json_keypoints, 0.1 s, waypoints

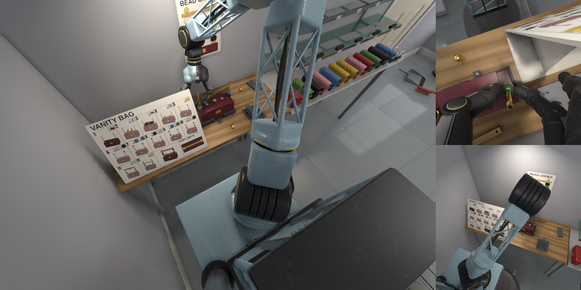R 602 -63 145, -32 13 -94, 38 92 0, 18, tips 0 -22 175, 30 94 176, 0 19 178, -30 94 176. Camera -1 170 799, 44 -25 -86, -49 -87 0
{"arm": {"points": [640.2, -78.5, 258.1, 595.0, -80.1, 145.3, 609.5, -45.3, 145.3], "thumb": [0.0, -21.7, 175.3], "index": [30.3, 94.3, 175.9], "middle": [0.0, 19.3, 177.6], "ring": [-30.3, 94.3, 176.2]}}

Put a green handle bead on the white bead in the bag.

{"arm": {"points": [640.5, -78.7, 258.0, 594.8, -80.3, 145.4, 609.7, -44.7, 145.5], "thumb": [0.0, -22.5, 175.1], "index": [30.3, 94.3, 175.8], "middle": [0.0, 19.8, 177.2], "ring": [-30.3, 94.6, 176.3]}}
